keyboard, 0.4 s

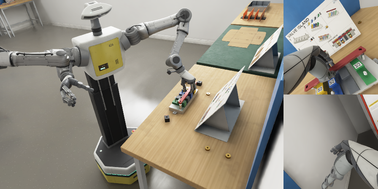R -321 501 760, 84 31 -45, -41 -17 -89, 104, tips 9 -10 133, 25 112 135, 7 113 135, -11 113 131. L 227 837 1182, 1 100 0, -82 1 57, 14, tips 16 -35 134, 25 -65 135, 6 -65 135, -11 -47 60. Base. Camera 935, -6 57 82, 99 11 0

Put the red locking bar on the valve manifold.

L> f8 x14 thumb 0 1 0
